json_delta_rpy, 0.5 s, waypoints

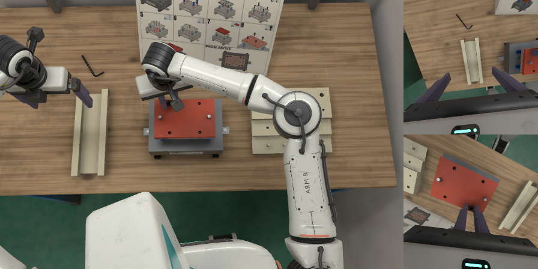R 519 0 159, 0 0 -100, -17 99 0, 18. L 521 269 237, 0 0 -100, -10 -100 0, 128. Base. Camera 178 -46 1104, 25 -3 -97, -12 -99 1

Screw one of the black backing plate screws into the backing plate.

{"right": {"position": {"x": 0.0, "y": 0.4, "z": 0.2}, "rotation": {"roll": -0.2, "pitch": 0.0, "yaw": 34.4}}}
